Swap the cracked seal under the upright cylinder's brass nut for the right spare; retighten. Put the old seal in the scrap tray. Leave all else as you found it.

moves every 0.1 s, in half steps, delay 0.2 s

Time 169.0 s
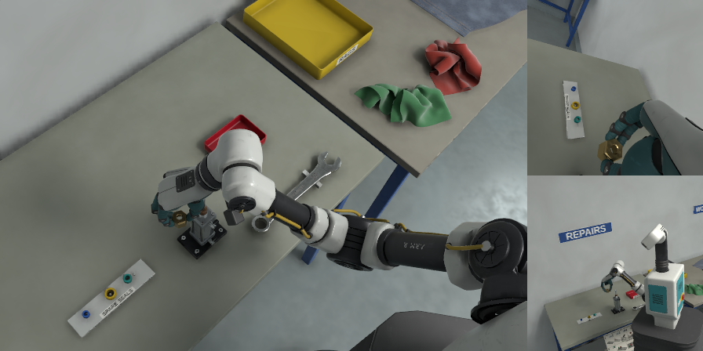C559 R482738354500600499401500490020t515529624i524565626m506564625r490543556l478542551e569734340

R497606492501518501500
R501608499501518501500
R503608497501516501500
R501602496501516501500
R501592496500514500500
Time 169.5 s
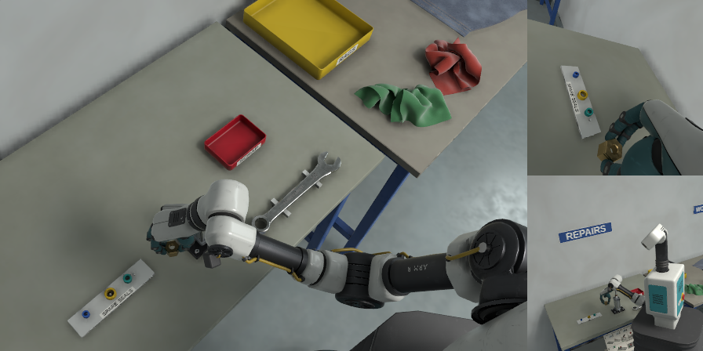C559 R480765352500600499400500506020t515529624i524565626m506564625r490543556l478542551e576741329

R503570497500510500500
R504548498501506501500
R503528497501504501500
R501518499t502511497i499492497m500497499
R501512499
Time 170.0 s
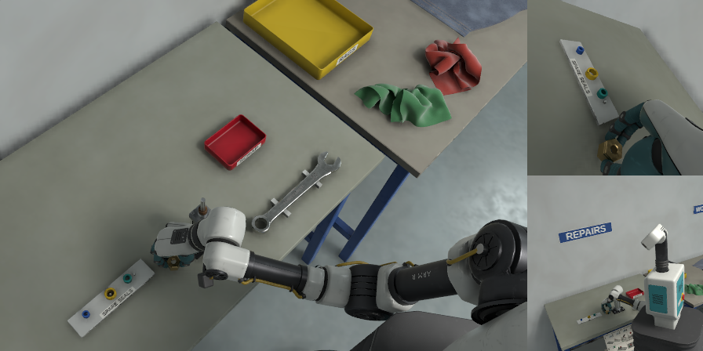C559 R480782351500600499401500514020t515529624i524565626m506564625r490543556l478542551e579743325

R501510499t503511497i498492498
R503506497
hold
hold
hold
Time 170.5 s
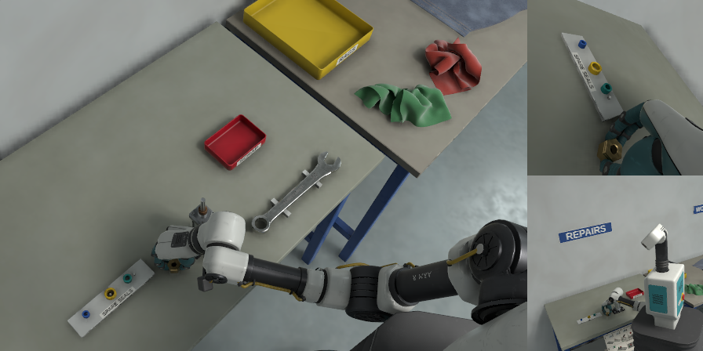C559 R480785351500600500401500515021t516529624i524565626m506564625r490543556l478542551e579743324

R501498499
hold
R503498500
hold
Rt501511497
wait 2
R501498499500502500500t500505499i500495499m500499500
R500498497500504500500t501500500i500500501m500499500
R500498497500506500500t500498500i500502500m500502500
R500494497t500496500i499504500m500504500
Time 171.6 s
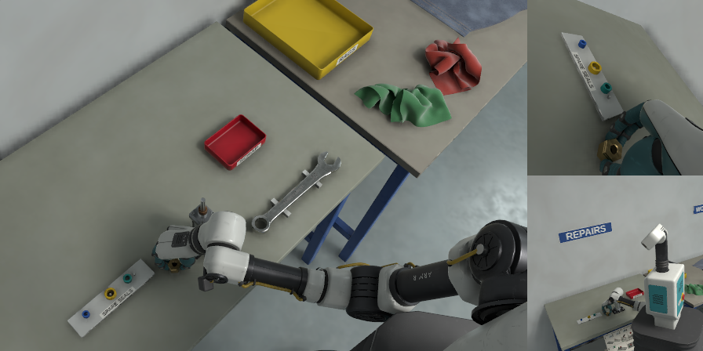C559 R480785352500600500401500515021t516528624i524565626m506564625r490543556l478542551e580743324

R500474497t500494500i499507499m500507500r500499502l500499501
R500448497500498500500i500506499m500506500r500500504l501497503
R501420499500494500500t500497500i500503499r500499504l501498505
R501400499501492499500r500497504
R501390499501492499500r500498504l500500502
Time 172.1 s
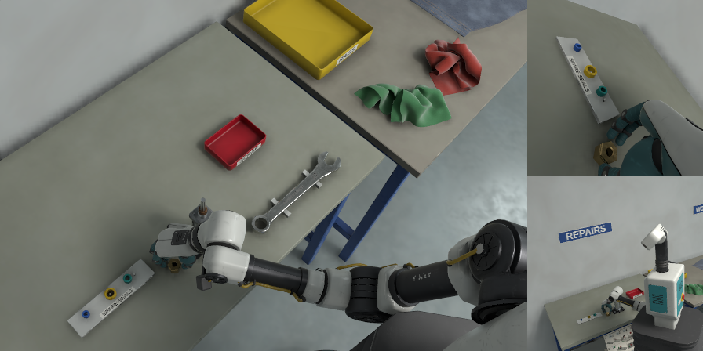C559 R480779351500600499401500517035t516522624i523572625m506571625r490543559l478540553e579742325

R501386499500492500500r500499505l500501503
R501386499500490500500
R501386499500490500500t500503500i500497500m500497500r500500503l501500503
R508390509499486499500t500505500i500499500m500498500r500500501
R520398523499482499500t500502500i500497500m500498500
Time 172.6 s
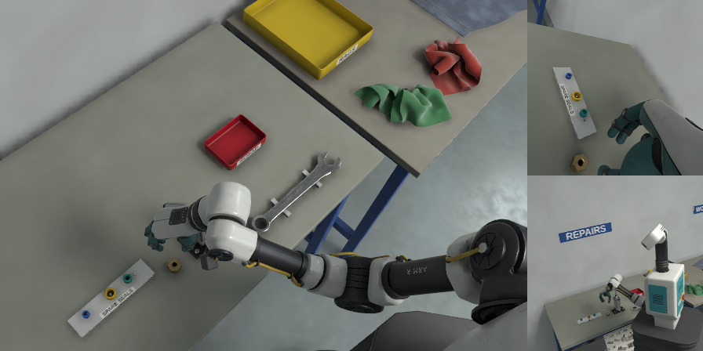C559 R480751352500600500400500509036t515521624i523572625m506572625r490540565l478540558e570738330

R537422549500474500500t500503500i500499500m500499500
R552450568500466500500t499499500
R561482576500462500500
R559506572499464499500
R539544543497478500500
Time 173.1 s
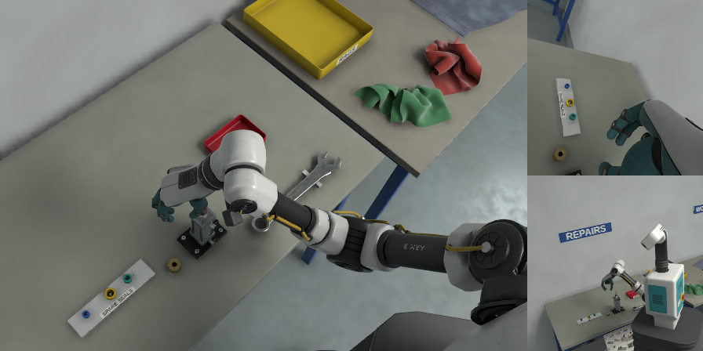C559 R488732363500600501401500487029t515525624i523570625m506569625r490540566l479539559e577729359

R515572516
R501574499500498500500
R498554496
R500534500500500500500
R503524500
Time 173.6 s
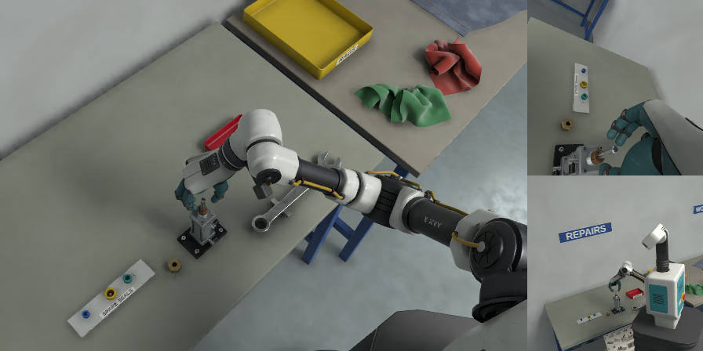C559 R494745371500600500404500473030t515524624i523570625m506569625r490540566l479539559e589728366

R503518500
R501516499t500505500i500496500m500496500
R500510497500502500500
R500502497500504500500t500505500m500496500
R501498496501504501500t500504500i500496500m500496500
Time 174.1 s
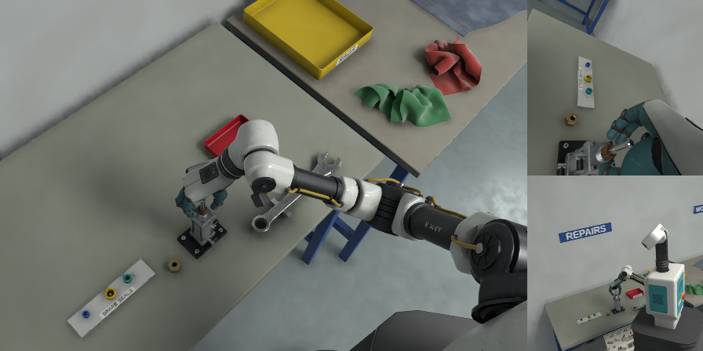C559 R495751371500600500404500473026t515526624i523568625m506567625r490540566l479539559e591730364

R503496497501504501500t500504500i500496500m500496500
R501496499500506500500t500504500i500496500m500496500
R501496499500506500500t500504500i500496500m500495500
R500496497500504500500t500504500i500496500m500495500
R500496497500504500500t500501500i501500500m501500500
